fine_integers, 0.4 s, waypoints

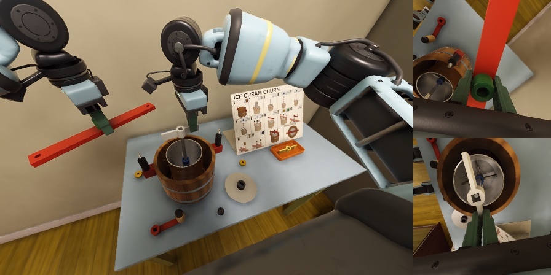R 509 -78 284, 0 -1 -100, 99 11 0, 5. L 543 147 315, 0 0 -100, 86 51 0, 32. Base. Head -18 45. Camera 201 -24 548, 67 -21 -71, -30 -95 0
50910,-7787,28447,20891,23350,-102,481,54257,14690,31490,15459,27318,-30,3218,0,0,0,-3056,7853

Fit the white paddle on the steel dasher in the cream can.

50955,-7783,22243,20891,23344,-92,430,54231,14674,31599,15458,27318,-25,24,14,5,2,-3048,7850
